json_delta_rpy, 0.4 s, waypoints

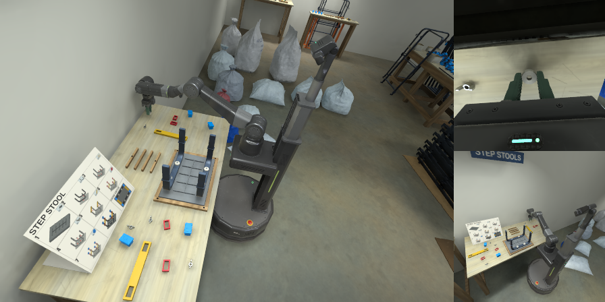R 802 -180 35, 0 0 -100, 1 -100 0, 27. Base. Camera 225 1137 1047, -1 -73 -68, -98 -13 16

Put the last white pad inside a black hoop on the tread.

{"arm": {"position": {"x": -43.2, "y": 69.5, "z": 57.3}, "grip": 0.00}}
